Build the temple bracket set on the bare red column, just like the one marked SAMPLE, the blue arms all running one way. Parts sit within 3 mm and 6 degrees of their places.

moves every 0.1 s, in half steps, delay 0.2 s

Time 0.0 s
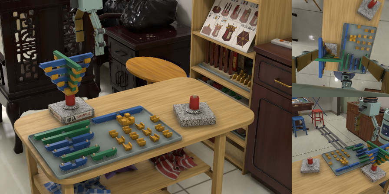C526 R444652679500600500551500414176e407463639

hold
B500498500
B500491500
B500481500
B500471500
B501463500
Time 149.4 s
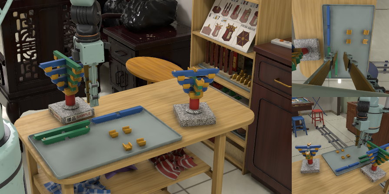C526 R443694645501600500542500409028e430499609

R410552465500490502500
R419554470500488502500
R437552476498490502500
R458548482498494502500
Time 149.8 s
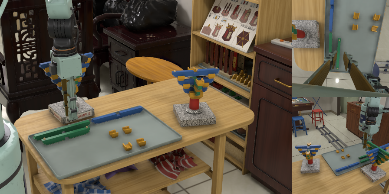C526 R423705638501600501548500412028e417506617

R479538490
R493526495
R500512498
hold
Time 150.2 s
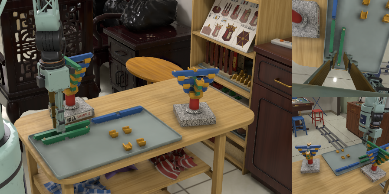C526 R415714635500600500551500414028e413513622

hold
hold
hold
hold
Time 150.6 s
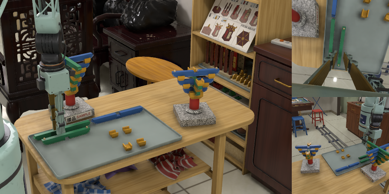C526 R415715635500600500551500414028e413513622

hold
R500510500
R500518500
R500530500
R500534500
R500528500
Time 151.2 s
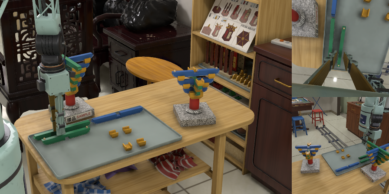C526 R415717635500600500551500414028e414515623

R500516500
R500506500
hold
hold
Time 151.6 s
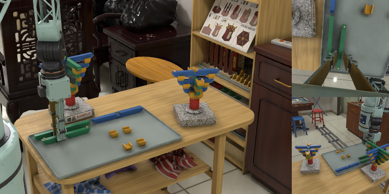C526 R415723635500600500551500414028e414521626

R498500500500500500472
hold
R500500500
hold
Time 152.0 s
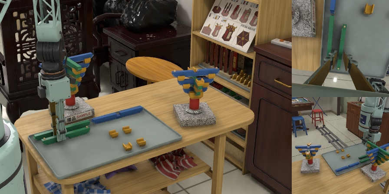C526 R415723635500600500551500414023e414521626

hold
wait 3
R500488500
R502472502
R513452505500502500500
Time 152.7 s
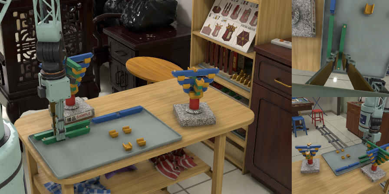C526 R415723635500600500551500414015e414520626

R527438507500504500500
R550428515500506500500
R567424521498506500500
R577426524498498500500
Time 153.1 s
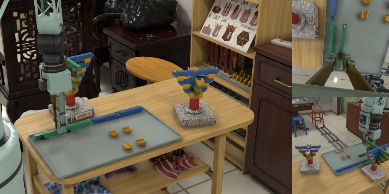C526 R419712636500600501550501413015e418509619

R581428526498490500500
R583430528500480498500
R585432527500474498500
R585432527500470498500
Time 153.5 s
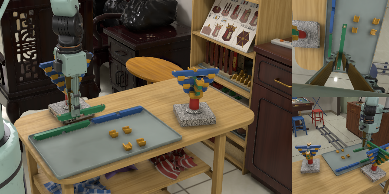C526 R435696641499600500553501415015e429497608

R585432527500470498500
R585434527500470498500
R585434527500470496500
R587438529500468498500
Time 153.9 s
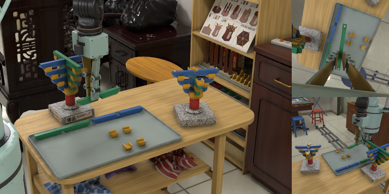C526 R453682647499600500570501429015e438489599

R591442529500468498500
R596448530500470498500
R596454532502470498500
R598460532502470496500
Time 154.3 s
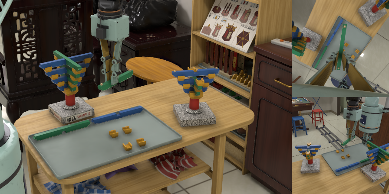C526 R472669652499600499585501447015e447486592

R602466532502470496500
R602472534502470498500
R604478534502470498500
R606486533502470498500
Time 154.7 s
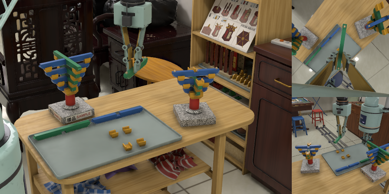C526 R493660659499600499594501467015e457489590

R606492535502470496500
R608496535502468496500
R606500535504468496500
R606504535504470496500
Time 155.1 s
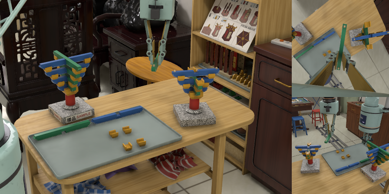C526 R515657666498600499599502489015e468498591

R606508535504472496500
R600512534504478496500
R592516531504484498500
R571526525504492496500
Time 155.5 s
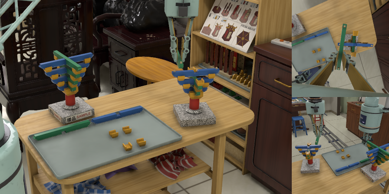C526 R535657672499600499600502509015e477508593

R550532517504496496500
R525530509
R508522503
R498514500
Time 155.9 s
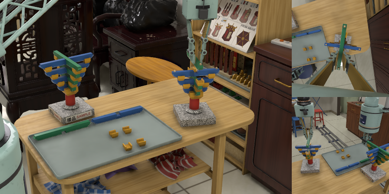C526 R551662677499600499598501517015e487523596

hold
R498500500
hold
hold
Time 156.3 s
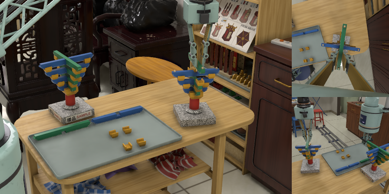C526 R551665677500600500599500517015e487522596

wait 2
R500510500
R500520500
R500532500
R498536500
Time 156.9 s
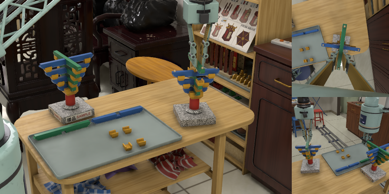C526 R551666677500600500599500517015e487524597

R500532500
R500524500
R500516500
R500514500
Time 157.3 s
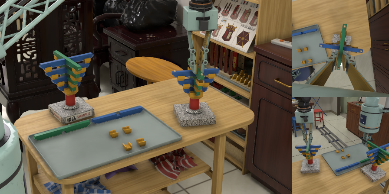C526 R551673677500600500599500517015e488527598

R500508500
hold
R500500500
hold
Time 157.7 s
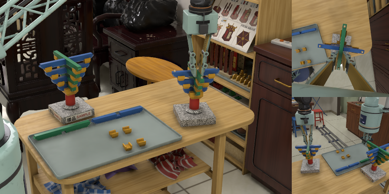C526 R551675677500600500599500517015e488528598

R500502500500500500510
R500500500500500500509
hold
hold
R500498500
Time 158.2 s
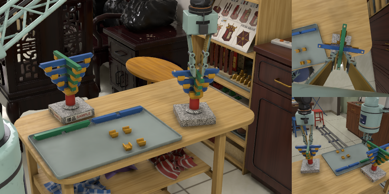C526 R551675677500600500599500517024e488528598

R500488500
R498472498
R485458493
R469454487500498500516
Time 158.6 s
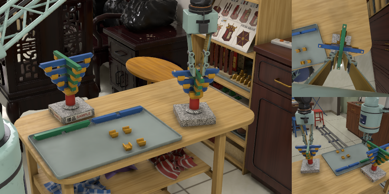C526 R551672677500600500599500517024e488526598

R437464476500496500500
R410484467498492502500
R396510462498490502500
R398528462498488502500
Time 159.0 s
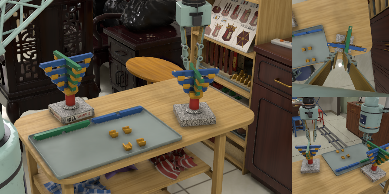C526 R539666672501600501598499520034e480513595

R401546460496488502500
R406556463496490502500
R410566465496490502500
R412570467498488502500
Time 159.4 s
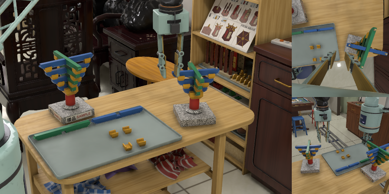C526 R518674665501600501596499528040e471505595

R414572467498488502500
R416574468498488502500
R421576470498488502500
R421576470498490502500
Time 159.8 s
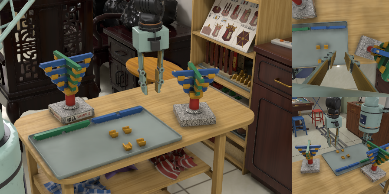C526 R500689658501600500593499536040e465507601

R427574471500490502500
R433574473500492502500
R450566479500494502500
R467556487
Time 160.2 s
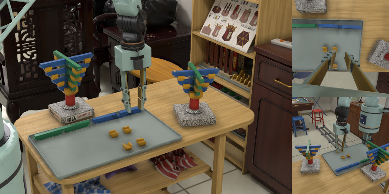C526 R484705652501600500590499543040e461514608

R483540494
R494526499
R500512498
hold
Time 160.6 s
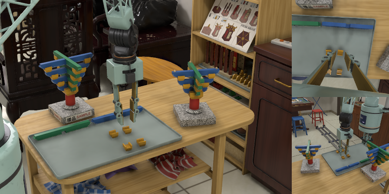C526 R480715651501600500590499544040e460520612

hold
hold
hold
hold
hold
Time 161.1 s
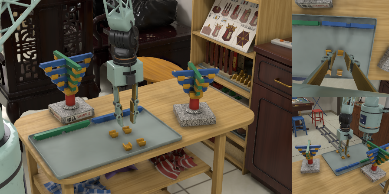C526 R480715650500600500590500544040e460521612

R500510502
R500522502
R500534500
R500538500
R500532500
R500522502
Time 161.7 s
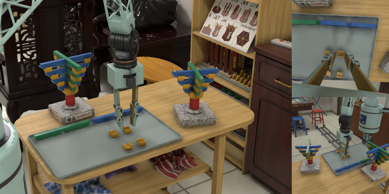C526 R480720650500600500590500544040e462526614

R500508500
hold
hold
R500500500500500500460
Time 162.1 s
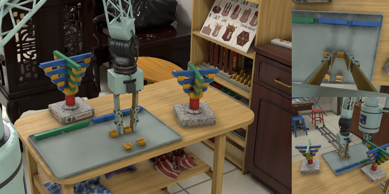C526 R480724651500600500590500544040e462528615

R500500500
hold
hold
hold
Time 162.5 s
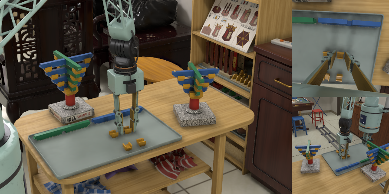C526 R480724651500600500590500544038e462528615

hold
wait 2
R500488500
R500474500
R502446500
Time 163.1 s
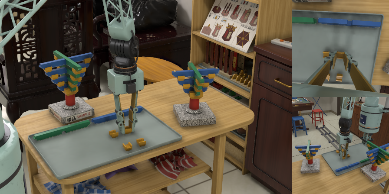C526 R480723651500600500590500544027e462528615

R502424502500502500500
R506406503498506502500
R511398507498508502500
R517396510496510502500
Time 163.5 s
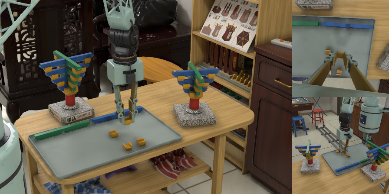C526 R481709651501600501591499542027e460515609

R522396516498510500500
R532400521498510500500
R539404524498510500500
R549408531498510502500
